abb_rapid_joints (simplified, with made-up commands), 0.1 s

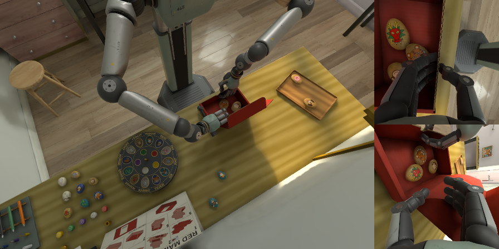R joints 71 41 -94 81 -42 38 50, 545 -63 122, -14 82 -56, 15 57 80, 30, tips 0 -25 145, 23 23 147, 0 23 146, -23 24 147. L joints 66 36 -92 114 -63 -19 160, 404 43 51, 1 -32 -95, -100 -2 0, 0, tips 0 10 144, 23 -5 146, 0 -5 146, -23 -6 145. Torso joints 772. Base. Camera 775 -354 976, -31 13 -94, 48 88 -4
T_ROB_R: MoveAbsJ [71.2,41.3,-94.1,80.7,-41.6,37.5,49.9], v10, fine, tool0;
T_ROB_R: g_MoveTo 29.7;
T_ROB_R: Set_thumb [0.0,-24.6,144.7];
T_ROB_R: Set_index [23.0,23.0,146.7];
T_ROB_R: Set_middle [0.0,22.9,146.3];
T_ROB_R: Set_ring [-23.0,24.3,146.8];
T_ROB_L: MoveAbsJ [66.1,36.4,-91.9,113.7,-63.3,-19.0,160.3], v10, fine, tool0;
T_ROB_L: g_MoveTo 0.0;
T_ROB_L: Set_thumb [0.0,9.6,144.2];
T_ROB_L: Set_index [23.0,-5.0,146.5];
T_ROB_L: Set_middle [0.0,-5.4,145.6];
T_ROB_L: Set_ring [-23.0,-5.5,145.3];
Set_torso [772.2];
Set_base [0.0,0.0,0.0];

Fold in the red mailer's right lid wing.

T_ROB_R: MoveAbsJ [71.3,48.1,-94.3,91.5,-39.7,34.1,52.6], v500, fine, tool0;
T_ROB_R: g_MoveTo 30.1;
T_ROB_R: Set_thumb [0.0,-24.2,144.7];
T_ROB_R: Set_index [23.0,23.4,146.6];
T_ROB_R: Set_middle [0.0,23.2,146.4];
T_ROB_R: Set_ring [-23.0,25.5,147.5];
T_ROB_L: MoveAbsJ [66.1,36.3,-92.0,113.8,-63.7,-19.1,160.6], v30, fine, tool0;
T_ROB_L: g_MoveTo 0.3;
T_ROB_L: Set_thumb [0.0,10.4,144.1];
T_ROB_L: Set_index [23.0,-5.9,146.3];
T_ROB_L: Set_middle [0.0,-6.2,145.4];
T_ROB_L: Set_ring [-23.0,-6.4,145.2];
Set_torso [771.4];
Set_base [0.0,0.2,0.0];
